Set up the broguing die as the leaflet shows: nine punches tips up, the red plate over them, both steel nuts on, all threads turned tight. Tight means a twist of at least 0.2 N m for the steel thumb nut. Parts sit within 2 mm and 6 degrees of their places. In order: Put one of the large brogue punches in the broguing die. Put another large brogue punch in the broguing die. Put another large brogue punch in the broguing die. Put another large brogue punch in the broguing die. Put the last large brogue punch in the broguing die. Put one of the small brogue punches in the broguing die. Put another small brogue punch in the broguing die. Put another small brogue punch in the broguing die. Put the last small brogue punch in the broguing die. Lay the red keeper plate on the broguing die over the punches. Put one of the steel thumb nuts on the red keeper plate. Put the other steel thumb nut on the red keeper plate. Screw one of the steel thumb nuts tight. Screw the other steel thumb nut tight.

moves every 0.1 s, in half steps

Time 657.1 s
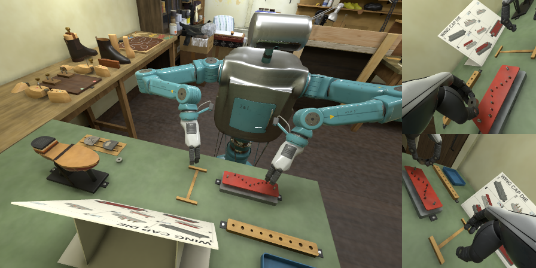C542 R500628363500600500509500400042t515519624i524575626m506576625e446592439 L570628343500600500557500582017t515468624i523434625m506438625e656564366

B500516500
hold
hold
hold
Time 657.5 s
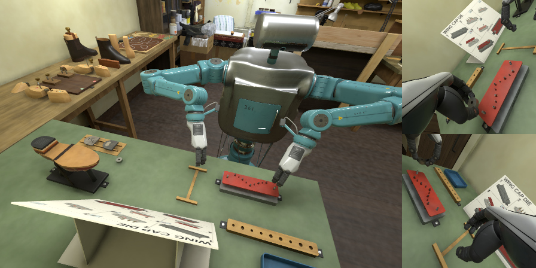C542 R504628362500600500509500400042t515519624i524575626m506576625e450592437 L573628342500600500557500582017t515468624i523434625m506438625e660564365

hold
hold
hold
hold
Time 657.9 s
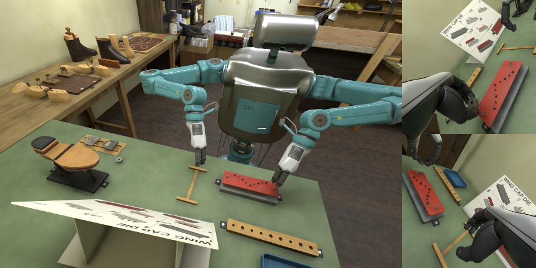C542 R504628362500600500510500400042t515519624i524575626m506576625e450592438 L573628342500600500557500582017t515468624i523434625m506438625e659564365

R477502504
R453504507
R424506514
R408508516
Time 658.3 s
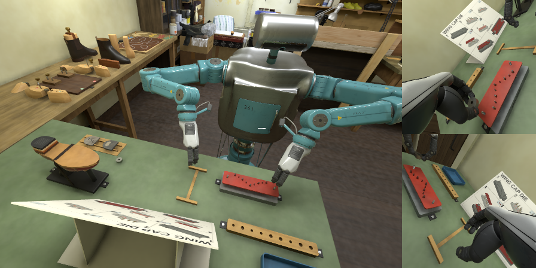C542 R495628364500600500510500400042t515519624i524575626m506576625e448592445 L573628342500600500557500582017t515468624i523434625m506438625e660564365

R400508517
R400510517
R398510517
R398508517
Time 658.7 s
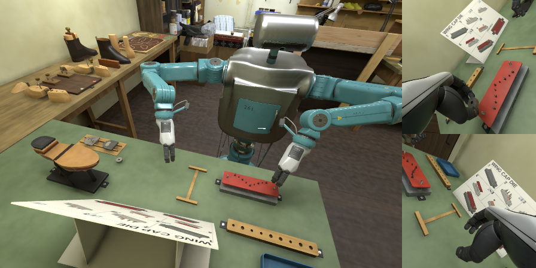C542 R474630367501600500510500400042t515519624i524575626m506576625e445590459 L573628342500600500557500582017t515468624i523434625m506438625e660564365

R398508515
R400510515
R400510517
R398508517
